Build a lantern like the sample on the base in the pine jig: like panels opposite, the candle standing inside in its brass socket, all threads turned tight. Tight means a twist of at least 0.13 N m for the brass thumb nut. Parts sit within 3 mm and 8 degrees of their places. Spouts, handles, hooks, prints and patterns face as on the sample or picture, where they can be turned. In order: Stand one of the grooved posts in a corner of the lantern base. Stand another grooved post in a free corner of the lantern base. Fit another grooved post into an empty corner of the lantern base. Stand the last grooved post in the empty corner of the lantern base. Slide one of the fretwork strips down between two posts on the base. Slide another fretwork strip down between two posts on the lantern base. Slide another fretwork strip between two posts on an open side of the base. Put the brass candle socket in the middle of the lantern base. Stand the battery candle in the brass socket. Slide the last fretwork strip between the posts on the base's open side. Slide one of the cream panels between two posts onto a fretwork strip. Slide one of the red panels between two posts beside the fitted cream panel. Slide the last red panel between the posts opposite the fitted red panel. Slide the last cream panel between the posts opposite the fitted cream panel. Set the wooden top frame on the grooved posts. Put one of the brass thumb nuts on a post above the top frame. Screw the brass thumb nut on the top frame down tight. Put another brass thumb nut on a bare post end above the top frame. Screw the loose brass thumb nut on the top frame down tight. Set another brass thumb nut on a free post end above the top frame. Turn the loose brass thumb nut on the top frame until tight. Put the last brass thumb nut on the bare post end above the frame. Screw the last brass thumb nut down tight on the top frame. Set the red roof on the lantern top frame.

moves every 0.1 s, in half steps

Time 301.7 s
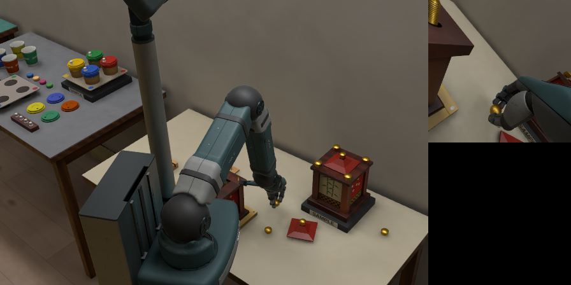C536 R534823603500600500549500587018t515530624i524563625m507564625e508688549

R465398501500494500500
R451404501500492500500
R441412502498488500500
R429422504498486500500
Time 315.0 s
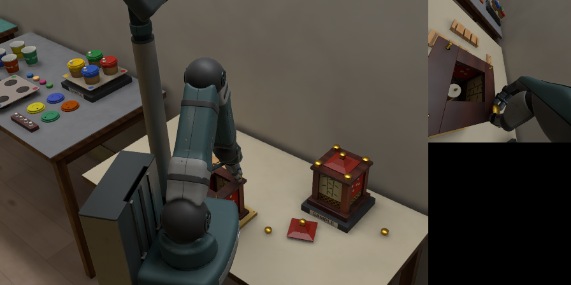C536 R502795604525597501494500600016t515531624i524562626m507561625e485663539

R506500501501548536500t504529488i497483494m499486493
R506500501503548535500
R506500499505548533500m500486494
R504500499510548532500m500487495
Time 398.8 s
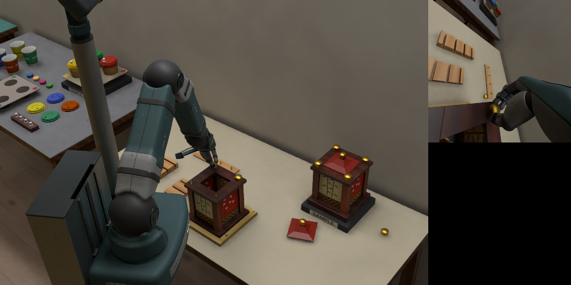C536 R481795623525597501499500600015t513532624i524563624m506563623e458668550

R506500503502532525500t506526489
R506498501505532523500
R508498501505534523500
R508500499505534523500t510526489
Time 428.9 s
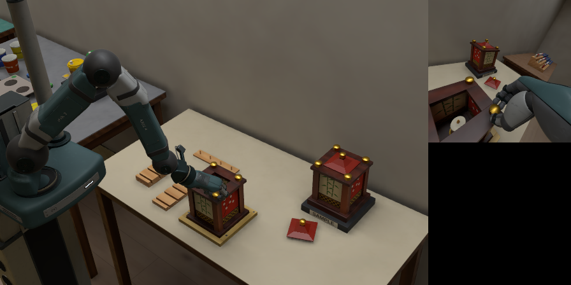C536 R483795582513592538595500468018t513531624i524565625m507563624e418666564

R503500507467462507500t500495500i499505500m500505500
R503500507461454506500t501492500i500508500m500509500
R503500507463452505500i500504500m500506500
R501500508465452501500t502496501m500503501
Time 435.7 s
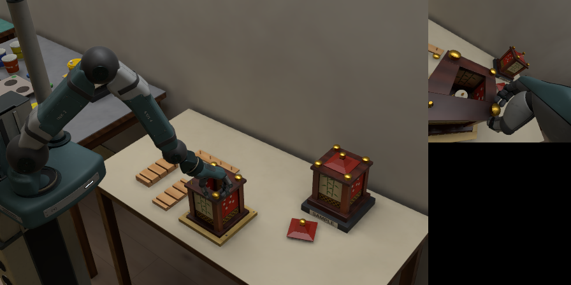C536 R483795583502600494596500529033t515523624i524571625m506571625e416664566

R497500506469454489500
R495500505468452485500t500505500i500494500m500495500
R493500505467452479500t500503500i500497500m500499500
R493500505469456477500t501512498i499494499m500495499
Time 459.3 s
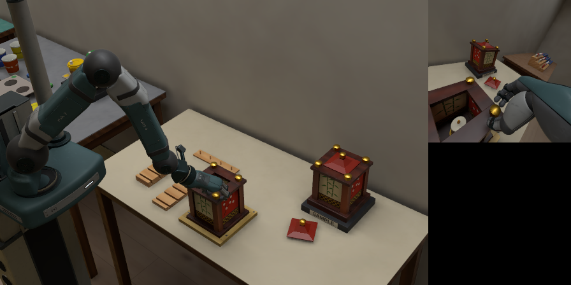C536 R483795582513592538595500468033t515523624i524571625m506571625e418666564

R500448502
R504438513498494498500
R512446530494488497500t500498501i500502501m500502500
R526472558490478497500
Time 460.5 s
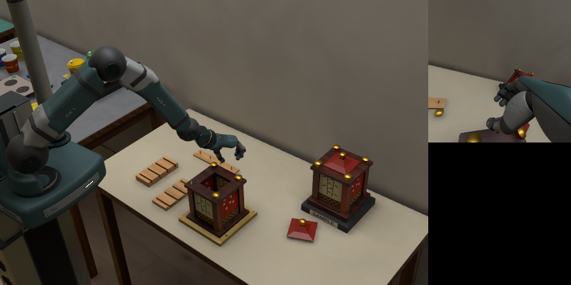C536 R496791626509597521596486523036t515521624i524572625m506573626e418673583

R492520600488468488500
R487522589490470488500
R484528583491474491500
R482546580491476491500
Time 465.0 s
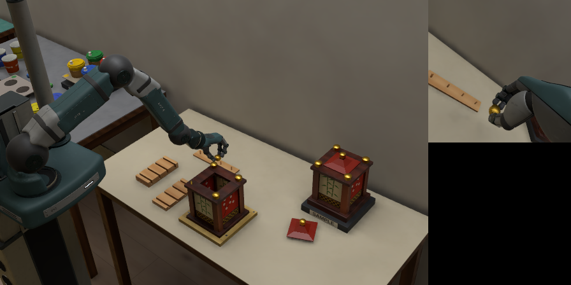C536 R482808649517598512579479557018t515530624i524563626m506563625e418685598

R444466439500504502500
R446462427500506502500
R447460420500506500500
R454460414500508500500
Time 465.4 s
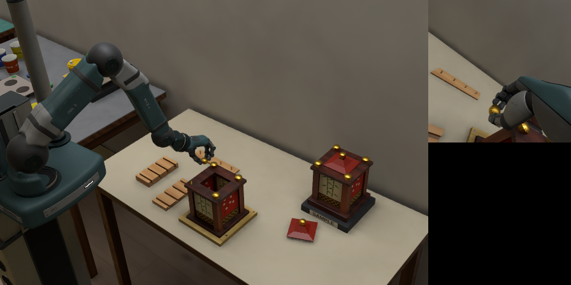C536 R471800635517598512582479554018t515530625i524563626m506563625e413672592

R463460410498512502500
R471462405500514502500
R478462402500516500500
R485464407500516500500
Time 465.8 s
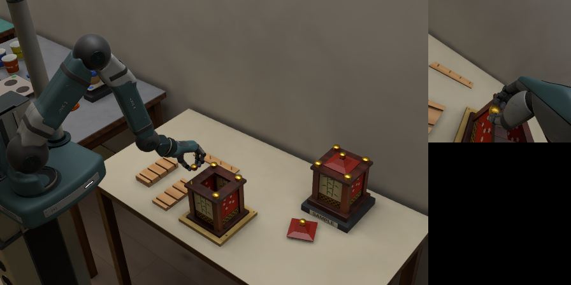C536 R464792618518598510586479547018t515530625i524563626m506563625e408662581

R490470416498516502500
R493490438498512502500
R496508461500508500500i499496499m500498500
R501516480
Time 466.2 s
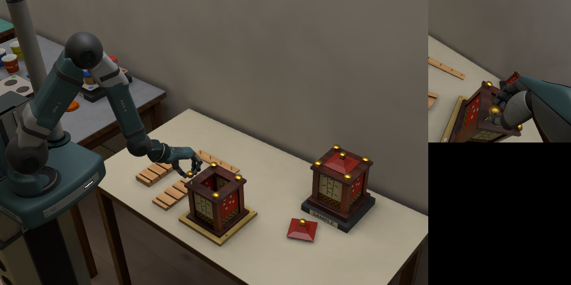C536 R462788603519598508590480538018t515530624i524563626m506563625e406658575

R501516492
hold
R500502498
hold
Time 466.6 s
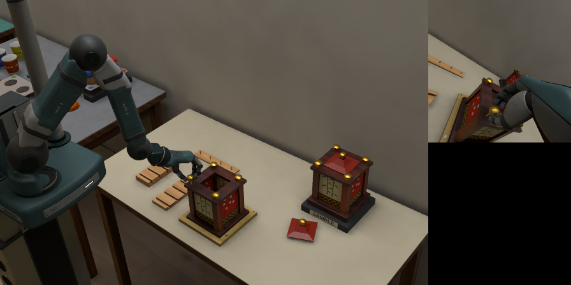C536 R462791602519598508591480537018t515530624i524563626m506564626e408659575

hold
R500500500
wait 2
R502502500500500502500
R502504502
R500506502
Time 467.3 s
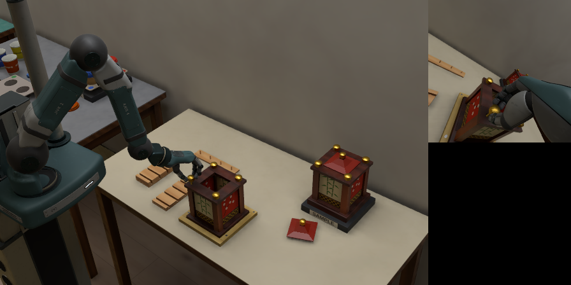C536 R462791602518598508591480537018t515530624i524563626m506564626e408660575

R500506500
R500510500
R500512500
R500512500
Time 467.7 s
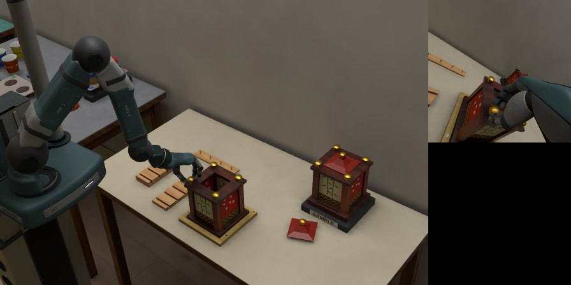C536 R462793602518598508591481537018t515530624i524563626m506564626e410661576

R500510498
R500506498
R500502500
R500502500
hold
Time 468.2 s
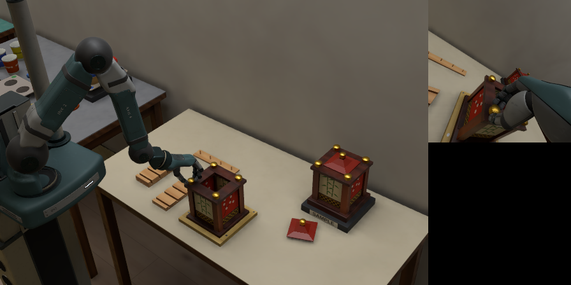C536 R462795602518598508591481537019t515530624i524563626m506564626e411662577

hold
Rt500503499i500498499m500499499
Rt500499500i500499500m500499500
Rt500498500i500502500m500502500
Rt500496500i500504500m500505500
Rt500490500i500511500m500511500
Rt500492500i500509500m500508500
Ri500505500
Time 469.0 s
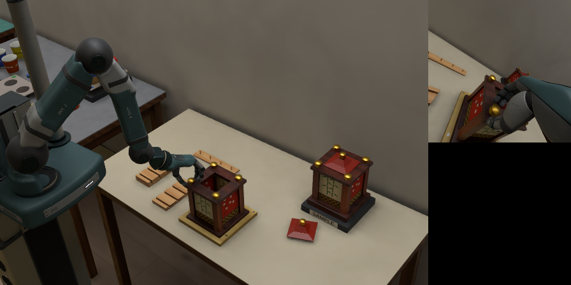C536 R462795602518598508591481537036t514522625i524572626m506573626e411663577

Rt501499500
hold
hold
R502500500497500506500
R504500501493500517500
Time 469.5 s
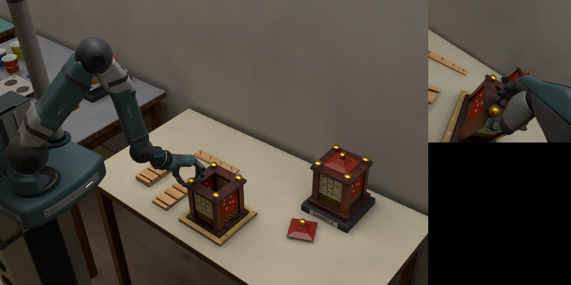C536 R462795602515599506591484538038t515521625i524573626m506574626e411662577

R506498501490500525500
R506496501491500523500
R507496509491498517500m500499500
R510496526497494508500
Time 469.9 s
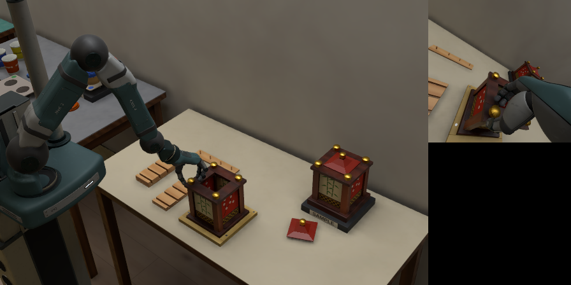C536 R463795603500600500592500539037t515521625i524573626m506573626e408660576

R517496533500494502500
R522498529500496500500
R527498520
R531500511
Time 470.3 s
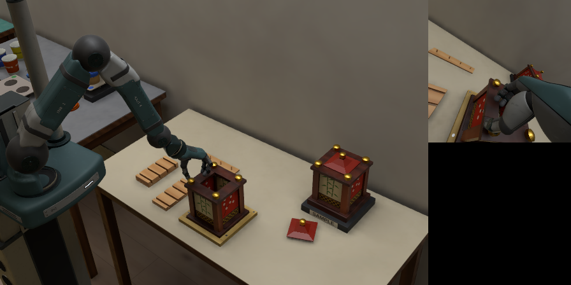C536 R468794609500600500591500541040t518518625i524573626m506573626e409661578

R531500498500504500500t497504499
R528500486500506500500t495504499
R522500477500506498500t493502499
R511500469500506498500
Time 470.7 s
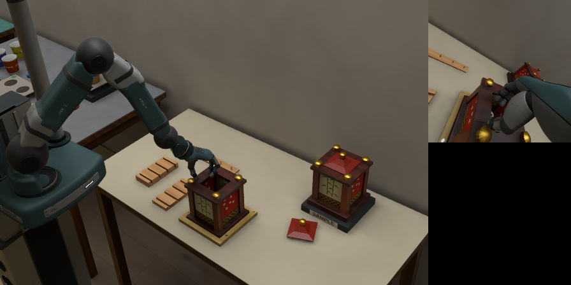C536 R473794606500600500592500538035t515523624i524573626m506573626e411663577

R496500469500506500500t498499500
R486500472500504500500t500498501
R479500479t501497501
R473500488t502496501
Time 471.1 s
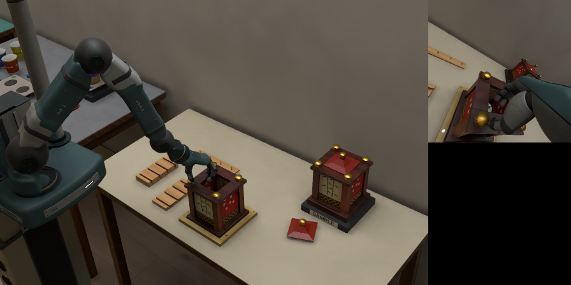C536 R470794600500600500594500535035t513523624i524573626m506573626e411661574

R472500500500498500500
R472502512500496500500t503496501
R478502523500494500500
R491500531500492500500t504500500
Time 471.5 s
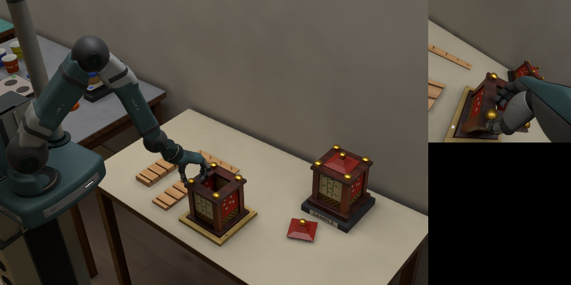C536 R465794603500600500592500539041t514517625i524573626m506573626e409660576

R504500531500494500500
R514500528500496500500t503503499
R521500521t501505499
R527500510t500506499
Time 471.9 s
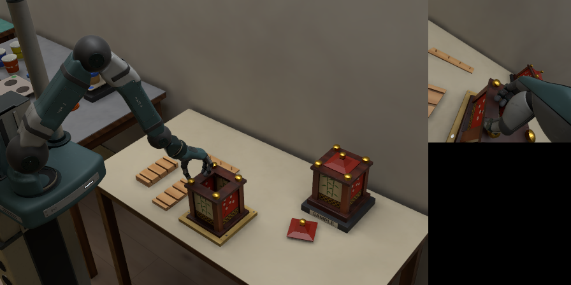C536 R468795609500600500591500541040t519518624i524573626m506573626e409662578

R529500498500504500500t498505500
R526498486500506500500t497504500
R520500477500506500500t495502500
R509500469500506500500t496500500
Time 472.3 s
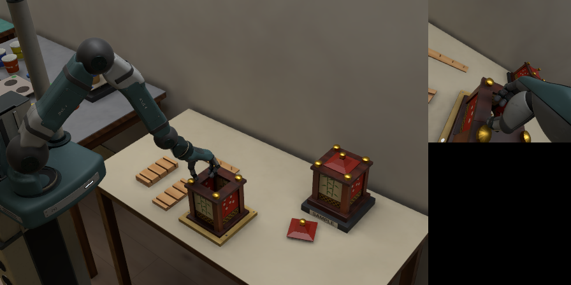C536 R473794605500600500593500537035t516523624i524573626m506573626e411663577

R496500469500506500500t498498500
R486500472500504500500
R477500478t500495501
R471500490
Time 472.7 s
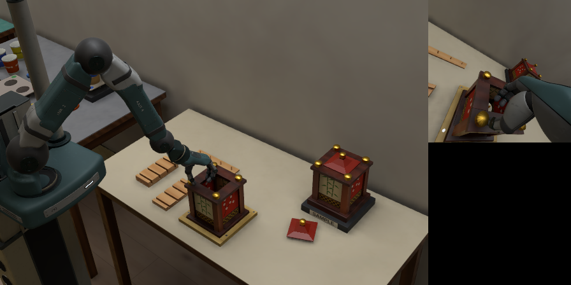C536 R470794600500600500594500535035t513523624i524573626m506573626e411662574

R465500501500498500500t501495501
R460500508500494500500t502496500
R464500509t503498500
R483500506t501500500
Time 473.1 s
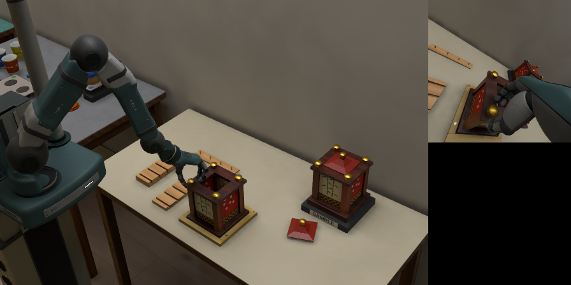C536 R463794601500600500593500538039t515518625i524573626m506573626e408660575

Rt500502500
hold
hold
R496502501489480494500t500504499i499497499m500498499
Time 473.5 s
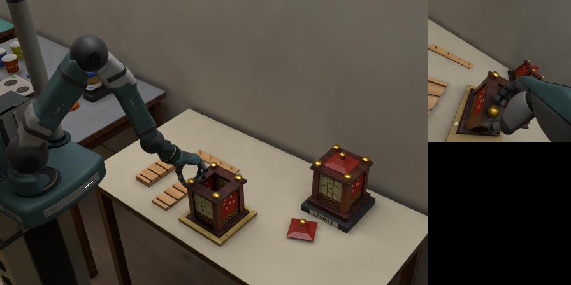C536 R463795602501600499592500539038t515520625i524573626m506573626e408660575

R492506501476462486500t501508499i499495499m500496499
R492506503472454482500t500503500i500498500m500498500
R493502503471452480500t501507499i500497500m500497500
R493500503471452476500t500508500i500492500m500491500
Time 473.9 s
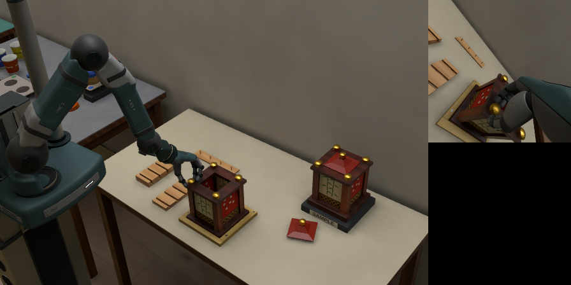C536 R462795601517597482574500568026t516527624i524569625m506569625e408660577

R493500503473454474500t500505499i500497499m500497499
R495500503484472482500t501515496i499493498m500493497
R498500500497494495500t502524491i498489496m500489495
R502498498510518512500t503525490i498487496m499488495
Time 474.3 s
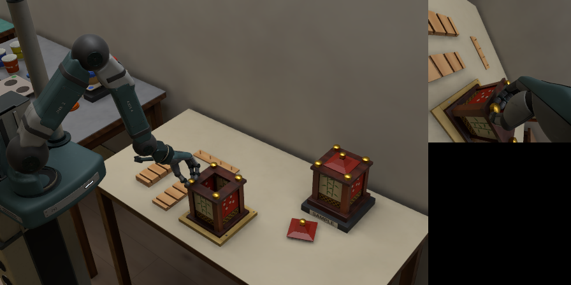C536 R462795602530592477562500579017t516533623i523565624m506564624e408661578

R506498499521538523500t503525490i498486496m499487495
R507498497527546526500
R507498497529548522500
R505500495530548518500
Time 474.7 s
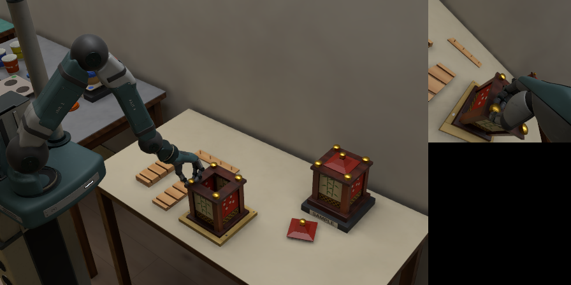C536 R462795602507599490585499553015t516533623i523564625m505563624e408660576

R505500495530548516500
R503500494530548514500
R503500494531546511500t502526489m500490497
R501500494533546507500
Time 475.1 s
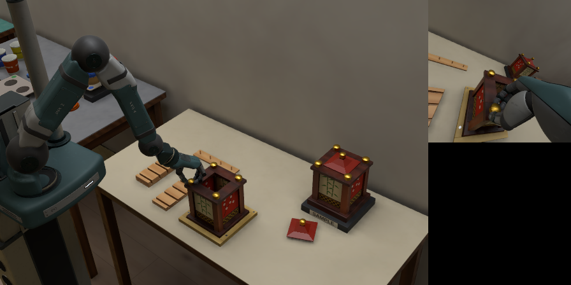C536 R462795601498599512598500521015t516533623i523564625m505563623e409660575

R499500494536548505500
R499500494538548503500
R499500494538544501500t501520492i499490496m500492497
R499500496526528500500t500507498i499496499m500497499
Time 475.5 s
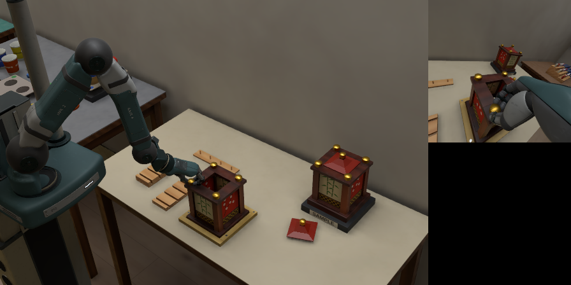C536 R462795601504593538599500488016t516532624i524564625m505563624e411662574

R500498498508508499500t500499500i500501500m500501500
R502498502486482500500t500497500i499504500m500503500
R503498507467462501500t500496500i500505500m500506501
R503500508460452500500t500493500i500507500m501506501
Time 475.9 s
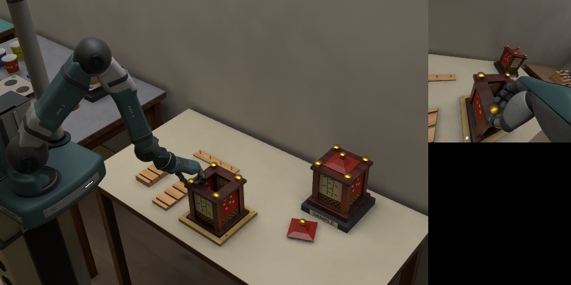C536 R462795601499597525600500504025t516528624i524569625m505567624e410661574

R499500508462450497500t499492500i500503500
R499500508467452493500t499496500m501503501
R499500506469452491500
R497500506469452487500
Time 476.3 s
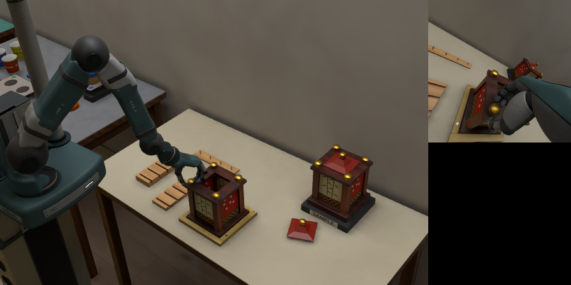C536 R462796601499600502594500534033t515522624i524571625m506570625e409660575

R495500505472452486500
R495498505472454482500
R495500505473454480500t500506500i500495500m500494500
R493500503471452476500t500512500i500489500m500489500
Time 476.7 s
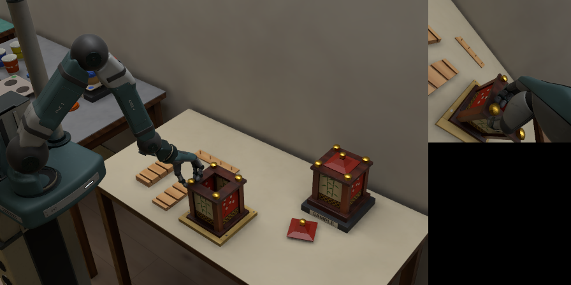C536 R462795602515598484577499564031t515524624i524570625m506569625e408660577

R492500503473454474500m500495500
R494500501484472484500t500503500i500501500m500498500
R496500499496494497500t501502499i499497499m500496498
R502500498512518512500t502514495i498491497m500489496
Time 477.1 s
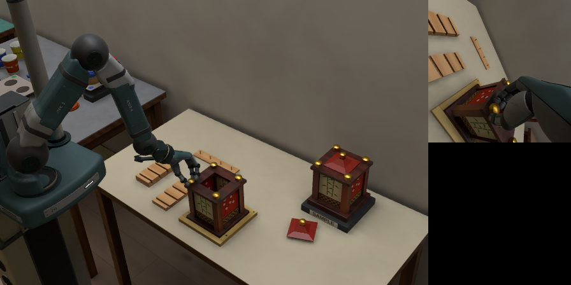C536 R462795602529593477563500578018t515531624i524566625m506564626e408661578

R504500499523538524500t503524490i498484495m499485493
R505500497527546526500t504527489i498484495m499484493
R505500495527548522500t503524491i498486496m499486494
R503500494530548518500t504527489i498485495m500485494
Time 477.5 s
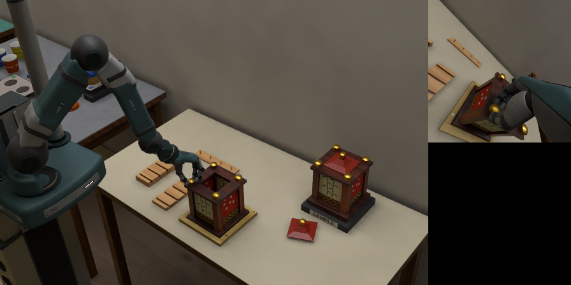C536 R462795602507599490585499553015t515532624i524563625m506562625e408660576

R503500494530548516500t503527489
R501500494530548514500
R499500494531548513500
R499500494533548509500
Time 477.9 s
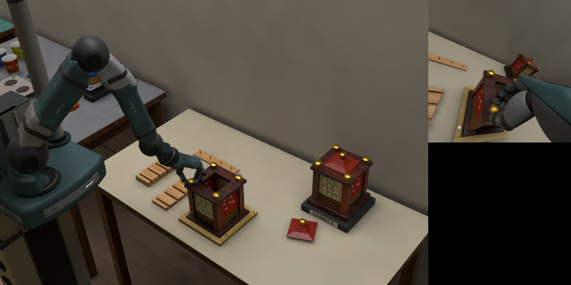C536 R462795601498600509597500525015t515532624i525563625m507562625e409660575

R497502493536548505500
R497500493538548501500t503526489i497487495m499487494
R495500495538544500500t503523491i497488496m499488495
R496500497524528499500t503525490i497487496m499487495
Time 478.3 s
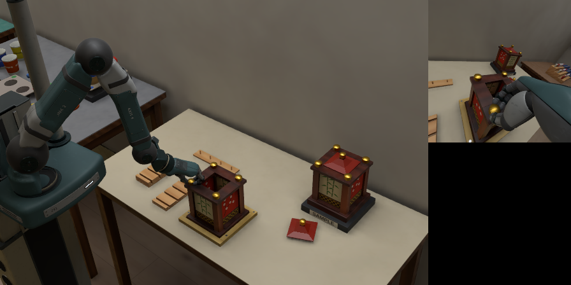C536 R462795601505593538599499488015t514532624i525563625m507562625e411662574

Rt503519493i497490496m499490496
Rt504520493i497489496
R500500502500500500500t504518494i497490496
Rt504520493i498489496
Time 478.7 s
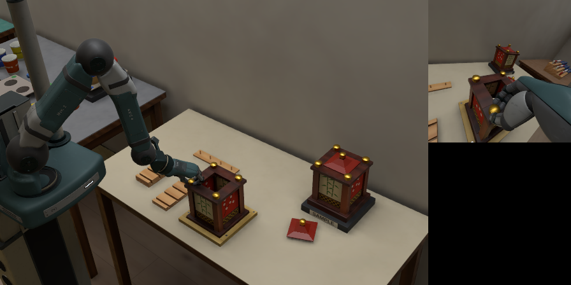C536 R462795601505592539599500487016t514532624i524563625m506562625e412662574

Rt503517494i498491497m499492497
R498500502502502500500t501506498i500497499m500497499
R500500502500498500500t500499500i500501500m500501500
R501500504484482502500t500497500i500503500m501504500
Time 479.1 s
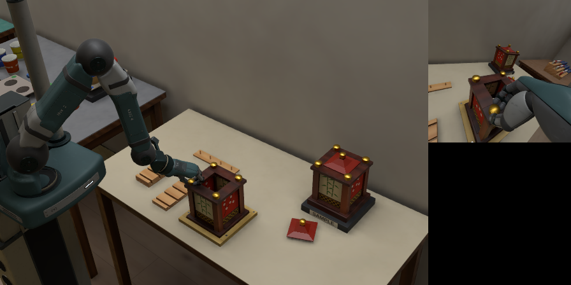C536 R462795601505592538599500488019t514530624i524565625m506562625e412662574

R501498508467462501500t500496500i500505500m500506500
R501498508462452499500t500492500i500508500m500509500
R501500506462452497500i500505500m500506500
R501500506466452495500t501496501i500502500
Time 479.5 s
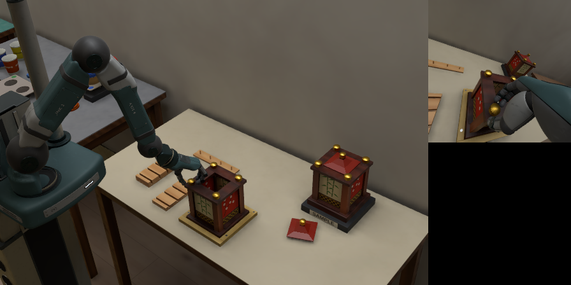C536 R462795601498599515598499517033t514523624i524572625m506571625e409660575

R499500508467452491500
R497500508469452487500
R495500505472454486500t500501500
R495500503472454482500
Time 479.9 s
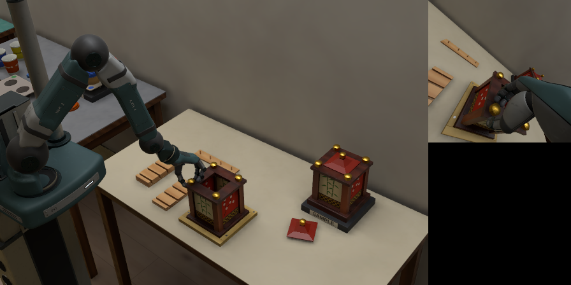C536 R462795601507599490584500554034t515522625i524571625m506571625e408660576

R495500503473452480500t500508500i499494500m500495501
R493500505471452476500t500511500i499488500m500489501
R491500505473454474500t500503500i500494500m500495500
R494500501484472482500t501508498i500497499m500497498
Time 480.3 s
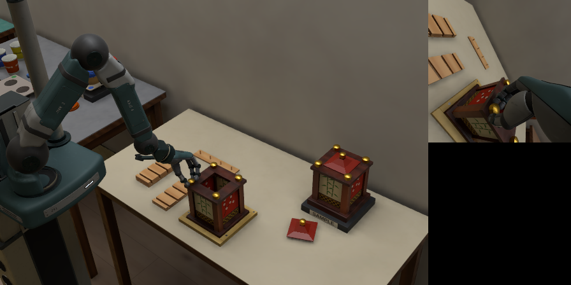C536 R462795602530593477562500579021t515529625i524565626m506565626e408660578

R498500500497494495500t502518494i499492497m499494496
R502500498512520512500t503528488i498487495m499488494
R505498497523538524500i498486495m499488495
R507498497527546526500t503527489i497485495m500487495
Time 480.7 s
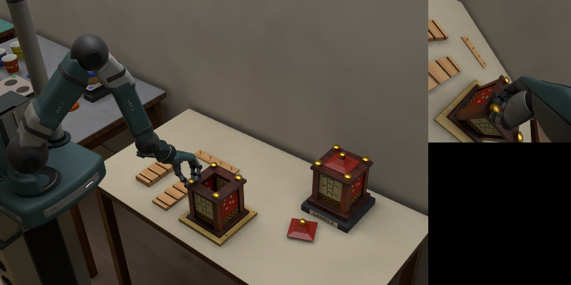C536 R462795602517597482574500567015t515534623i524564625m506564624e408660577

R507498497527548524500t503526489
R505498495528548518500
R505500495530548516500i498485495
R503500494531548513500
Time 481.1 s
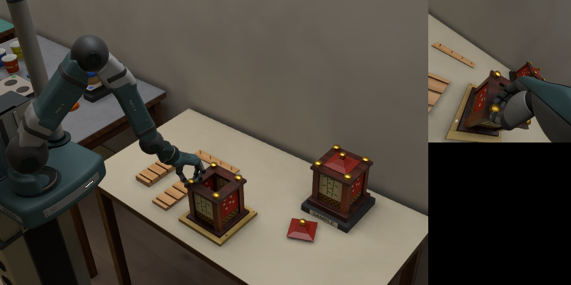C536 R462795601500600501593500537015t515533624i524564625m506563624e409660576

R503500494531546511500t503524490i498487495m500490496
R501500494533546509500t502521492i498488496m500491497
R499500494536548505500t502523491
R499500494538548501500t502522492
